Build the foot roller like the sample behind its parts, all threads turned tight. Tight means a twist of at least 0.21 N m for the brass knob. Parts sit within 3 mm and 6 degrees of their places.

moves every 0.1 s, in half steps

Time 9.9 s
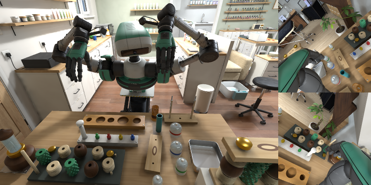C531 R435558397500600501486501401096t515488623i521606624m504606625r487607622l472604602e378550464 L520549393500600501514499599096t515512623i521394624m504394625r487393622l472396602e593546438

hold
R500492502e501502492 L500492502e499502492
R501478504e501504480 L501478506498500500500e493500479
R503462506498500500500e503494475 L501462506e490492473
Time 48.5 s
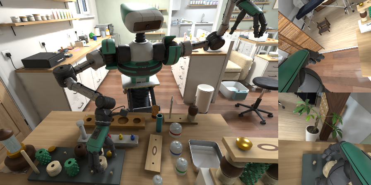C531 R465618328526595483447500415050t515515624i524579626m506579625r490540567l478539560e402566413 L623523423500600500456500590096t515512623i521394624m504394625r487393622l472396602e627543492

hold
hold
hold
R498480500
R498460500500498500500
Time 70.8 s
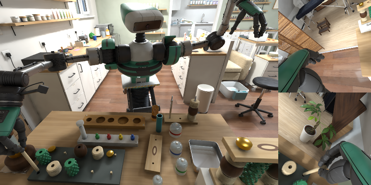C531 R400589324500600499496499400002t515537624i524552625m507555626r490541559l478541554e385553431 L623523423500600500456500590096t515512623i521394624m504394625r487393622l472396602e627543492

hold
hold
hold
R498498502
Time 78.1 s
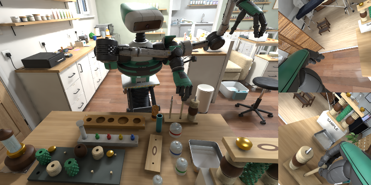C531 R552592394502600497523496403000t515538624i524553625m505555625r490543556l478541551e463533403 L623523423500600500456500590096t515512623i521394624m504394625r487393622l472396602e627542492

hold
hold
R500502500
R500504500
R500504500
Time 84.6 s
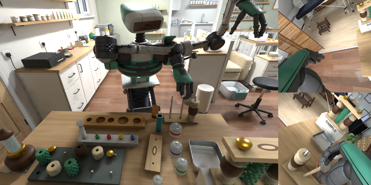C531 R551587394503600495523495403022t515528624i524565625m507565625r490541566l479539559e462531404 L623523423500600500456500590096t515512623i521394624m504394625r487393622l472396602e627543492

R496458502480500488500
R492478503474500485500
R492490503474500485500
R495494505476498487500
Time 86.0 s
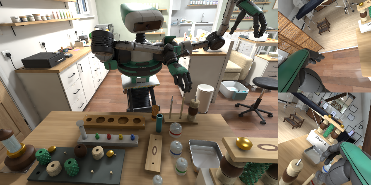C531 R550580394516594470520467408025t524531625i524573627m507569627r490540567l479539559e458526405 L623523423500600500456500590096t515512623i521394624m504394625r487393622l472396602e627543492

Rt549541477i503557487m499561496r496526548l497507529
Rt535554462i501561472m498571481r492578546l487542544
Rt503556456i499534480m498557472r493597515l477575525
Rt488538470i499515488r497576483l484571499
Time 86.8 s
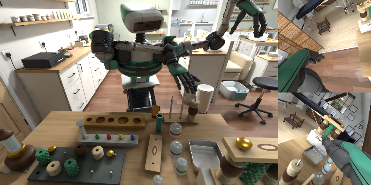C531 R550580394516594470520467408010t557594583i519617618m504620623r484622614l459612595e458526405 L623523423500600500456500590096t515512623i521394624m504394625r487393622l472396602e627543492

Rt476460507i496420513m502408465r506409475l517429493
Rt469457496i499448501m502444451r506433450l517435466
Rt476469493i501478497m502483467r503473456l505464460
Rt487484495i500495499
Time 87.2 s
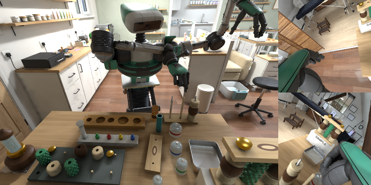C531 R550580394516594470520467408000t525548582i517553626m506544578r490540571l476539567e458526405 L623523423500600500456500590096t515512623i521394624m504394625r487393622l472396602e627543492

R500500500m500499495r500499493l503500491
R500502500t497498499i500495499r500500496l501500495
R500510502i500497499
R500520502i500498499e506500501
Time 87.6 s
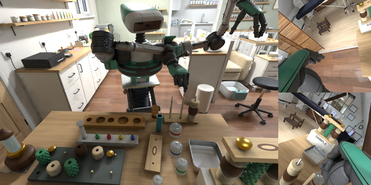C531 R551581394517594470520467408000t521545581i517548625m506543574r490540566l477539560e459527405 L623523423500600500456500590096t515512623i521394624m504394625r487393622l472396602e627543492

R501524504
R501524504
R501522504
R500518500
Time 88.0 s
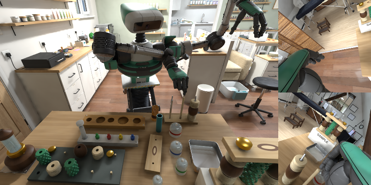C531 R551586395516594470520467408000t521545581i517548624m506543574r490540566l477538560e460528405 L623523423500600500456500590096t515512623i521394624m504394625r487393622l472396602e627543492

R500512498
R500510500
hold
hold
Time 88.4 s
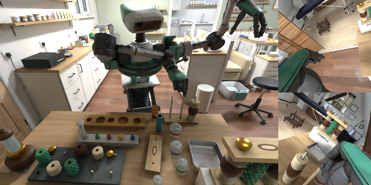C531 R551588395516594470520467408000t521545581i517548624m506543574r490540566l477538560e461529404 L623523423500600500456500590096t515512623i521394624m504394625r487393622l472396602e627543492

hold
R498502500
R498508500
R498512500
R500514500i499503501
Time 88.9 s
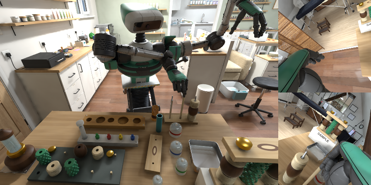C531 R551589395517594470520467408000t521545581i517548624m506543574r490540566l477538560e461529404 L623523424500600500456500590096t515512623i521394624m504394625r487393622l472396602e627543492

R500518498500500500500
hold
hold
hold
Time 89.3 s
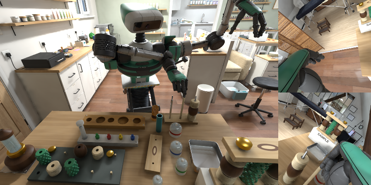C531 R551589395518593469520466408000t521545581i517551625m506543574r490540566l477538560e461530404 L623523424500600500456500590096t515512623i521394624m504394625r487393622l472396602e627543492

hold
Ri500498499
Ri501494499
R498512502i501493498
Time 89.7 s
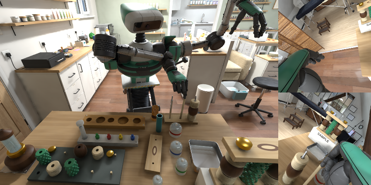C531 R551589394517593469520466408000t521545581i516556627m506543574r490540566l477538560e461530404 L623523424500600500456500590096t515512623i521394624m504394625r487393622l472396602e627543492

Ri501491498
R498512502
R498514502i502490497
R499514504
R499516506i502490497
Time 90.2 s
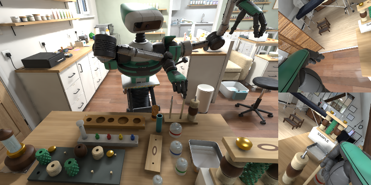C531 R550590395518593469520466408000t521545581i516555627m506543574r490540566l477538560e461530404 L623523424500600500456500590096t515512623i521394624m504394625r487393622l472396602e627543492

R499516508i502489496
Ri502488496
R501514508i502486495
R501516508i502485495
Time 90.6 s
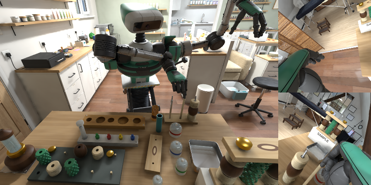C531 R550590395518593469519465408000t521545581i517555627m506543574r490540566l477538560e461530404 L623523423500600500456500590096t515512623i521394624m504394625r487393622l472396602e627543492

R499516508i502484494
Ri502484494
hold
Ri502485494
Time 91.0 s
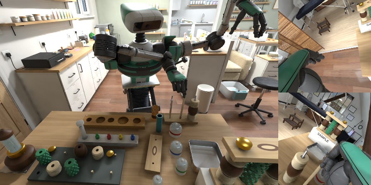C531 R550589396518593468519465408000t521545581i517553626m506543574r490540566l477538560e461530404 L623523424500600500456500590096t515512623i521394624m504394625r487393622l472396602e627543492

hold
R499520504i503485494
R499526504i503485494
R499532504
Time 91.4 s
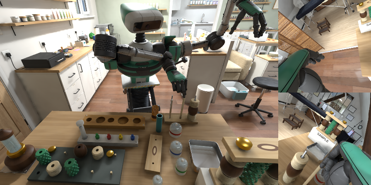C531 R550590395518593468519465408000t521545581i518552626m506543574r490540566l477538560e461530404 L623523424500600500456500590096t515512623i521394624m504394625r487393622l472396602e627543492

R501532506i501485494
R503534506i501482492
R503534506i500484494
R501534504i502485494
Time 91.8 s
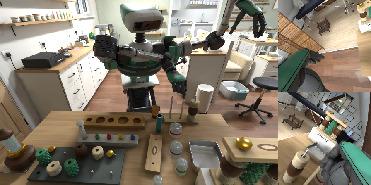C531 R550590396518593467519464409000t521545581i516551626m506543574r490540566l477538560e462531404 L623523424500600500456500590096t515512623i521394624m504394625r487393622l472396602e627543492

R499534504i503485493
R501534504i503484493
R504518499i500499500
R500508500t500501500i499505502
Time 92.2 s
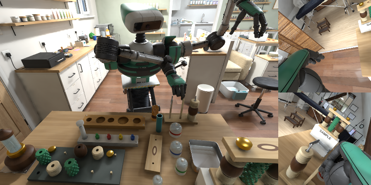C531 R551595396517594470520467408000t521543580i519540621m506543574r490540566l477538560e463533403 L623523423500600500456500590096t515512623i521394624m504394625r487393622l472396602e627543492

R498508502
R498508502
R500506500i500502501
hold
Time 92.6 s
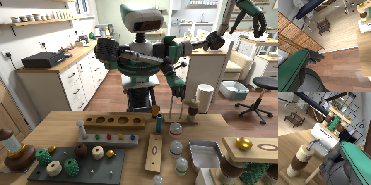C531 R550597396517594470520467408000t521544580i517546624m506543574r490540566l477538560e463533403 L623523424500600500456500590096t515512623i521394624m504394625r487393622l472396602e627543492

hold
hold
R498480500
R498460500
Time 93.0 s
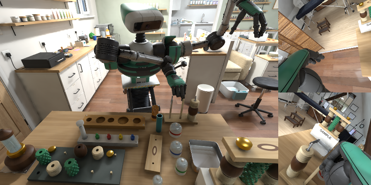C531 R550596396517594470520467408000t521544580i518547624m506543574r490540566l477538560e463533403 L623523423500600500456500590096t515512623i521394624m504394625r487393622l472396602e627543492

R500440500e485472506
R500432500e487468510
R500438500e489472509
R498454500
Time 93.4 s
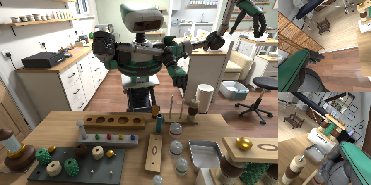C531 R550582396517594470520467408000t521544580i518547624m506543574r490540566l477538560e460527405 L623523424500600500456500590096t515512623i521394624m504394625r487393622l472396602e627543492

R500476500
hold
hold
hold
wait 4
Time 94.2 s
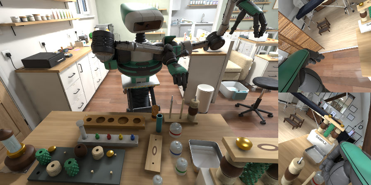C531 R550580396517594470520467408000t521544580i518547624m506543574r490540566l477538560e459526405 L623523423500600500456500590096t515512623i521394624m504394625r487393622l472396602e627543492

R500512498
R499522496
R499528494
R499526494
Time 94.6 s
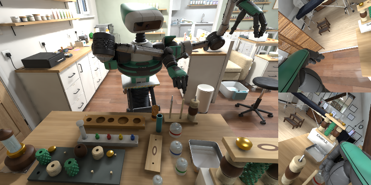C531 R550585395517594470520467408000t521544580i518547624m506543574r490540566l477538560e460528404 L623523423500600500456500590096t515512623i521394624m504394625r487393622l472396602e627543492

R499524496
R500518498
R500514498
R500510498
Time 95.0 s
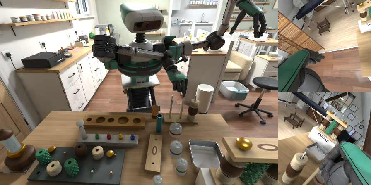C531 R550589395517594470520467408000t521544580i518547624m506543574r490540566l477538560e460530404 L623523423500600500456500590096t515512623i521394624m504394625r487393622l472396602e627543492

R500506500
hold
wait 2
R498502500
R500508500
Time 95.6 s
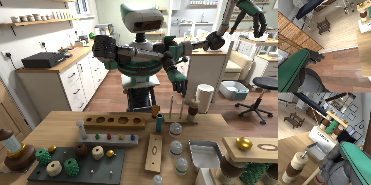C531 R550589395517594470520467408000t521544580i518547624m506543574r490540566l477538560e460531404 L623523423500600500456500590096t515512623i521394624m504394625r487393622l472396602e627543492

R500512498
R500514500
R498514500
R498518500i499501500
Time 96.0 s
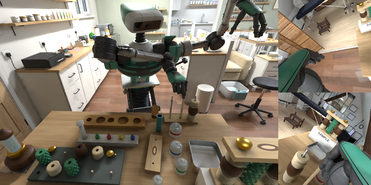C531 R550591395517594469520466408000t521544580i518548625m506543574r490540566l477538560e461532403 L623523424500600500456500590096t515512623i521394624m504394625r487393622l472396602e627543492

hold
Ri499500500
hold
hold
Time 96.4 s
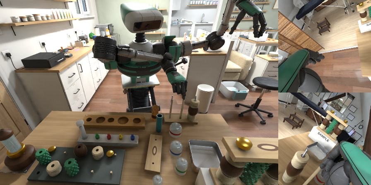C531 R550591395518593469520466408000t521544580i517551626m506543574r490540566l477538560e461532403 L623523424500600500456500590096t515512623i521394624m504394625r487393622l472396602e627543492

Ri500496499
Ri501495498
Ri501494498
Ri501495498
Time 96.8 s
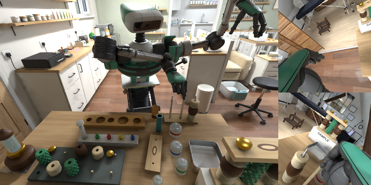C531 R550591395518593469520466408000t521544580i516553626m506543574r490540566l477538560e461532403 L623523424500600500456500590096t515512623i521394624m504394625r487393622l472396602e627543492

R502516502i501494498
hold
R502516504i501492498
R502516504
R503516506
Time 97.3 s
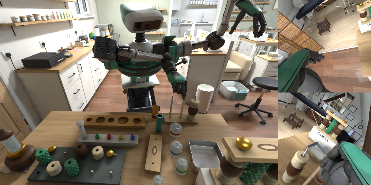C531 R550591395517593469520465408000t521544580i516553626m506543574r490540566l477538560e461532403 L623523424500600500456500590096t515512623i521394624m504394625r487393622l472396602e627543492

Ri501491497
Ri502490497
Ri502489496
Ri502488496
Ri502487496
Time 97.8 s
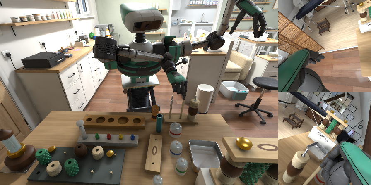C531 R550591395517593469519465408000t521544580i516553626m506543574r490540566l477538560e461532403 L623523424500600500456500590096t515512623i521394624m504394625r487393622l472396602e627543492

hold
R501514506i503486495
R501516508i502488496
hold
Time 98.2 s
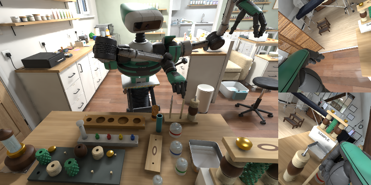C531 R550592396517594470520467408000t521544580i518542623m506543574r490540566l477538560e461532403 L623523424500600500456500590096t515512623i521394624m504394625r487393622l472396602e627543492

R503512506
R502502504i500502501
R501502504i499503501
Ri499504502
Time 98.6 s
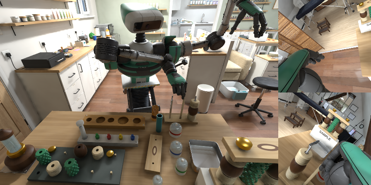C531 R551593396517594470520467408000t521544580i518544623m506543574r490540566l477538560e462533403 L623523423500600500456500590096t515512623i521394624m504394625r487393622l472396602e628543492

hold
Ri500502501
Ri500503501
R498494500
R498480500
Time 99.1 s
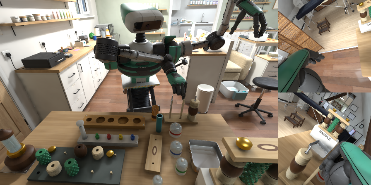C531 R551593396517594470520467408000t521544580i518546624m506543574r490540566l477538560e462533403 L623523423500600500456500590096t515512623i521394624m504394625r487393622l472396602e627543492

R500464500
R500454500
R500452500
R498460500e495482507
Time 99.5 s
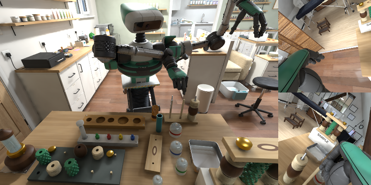C531 R551585396517594470520467408000t521544580i518546624m506543574r490540566l477538560e460530404 L623523423500600500456500590096t515512623i521394624m504394625r487393622l472396602e627543492

R498474500e495486505
R500488500e501492504
hold
hold
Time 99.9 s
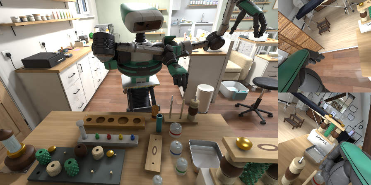C531 R551581396517594470520467408000t521544580i518546624m506543574r490540566l477538560e460528405 L623523423500600500456500590096t515512623i521394624m504394625r487393622l472396602e627543492

hold
R499510496
R499518490
R498524486
R500522488
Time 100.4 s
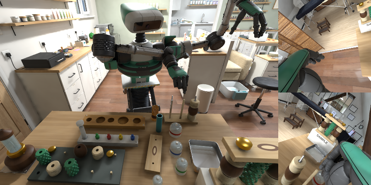C531 R551585395517594470520467408000t521544580i518546624m506543574r490540566l477538560e459530404 L623523423500600500456500590096t515512623i521394624m504394625r487393622l472396602e627543492

R501520492
R501518496
R500514498
R498510500
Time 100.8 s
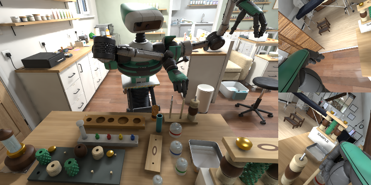C531 R551588393517594470520467408000t521544580i518546624m506543574r490540566l477538560e460532403 L623523423500600500456500590096t515512623i521394624m504394625r487393622l472396602e627543492

hold
hold
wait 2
R500500500
R500506500
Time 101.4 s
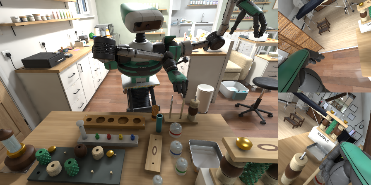C531 R551589393517594470520467408000t521544580i518546624m506543574r490540566l477538560e460532403 L623523423500600500456500590096t515512623i521394624m504394625r487393622l472396602e627543492

R500512500
R500514502
R500514502
R500516502
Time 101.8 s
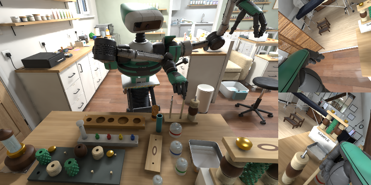C531 R551591394517594469520466408000t521544580i518547624m506543574r490540566l477538560e460533403 L623523424500600500456500590096t515512623i521394624m504394625r487393622l472396602e627543492

R500518500i499502501
Ri499502501
Ri499500500
Ri500498499
Ri500497499
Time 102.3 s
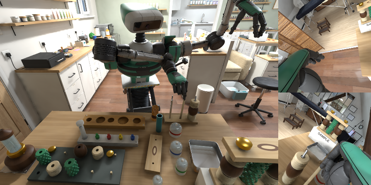C531 R551591394518593469520466408000t521544580i517551625m506543574r490540566l477538560e461533403 L623523424500600500456500590096t515512623i521394624m504394625r487393622l472396602e627543492

hold
Ri500499500
Ri500497499
R500516500i500496499
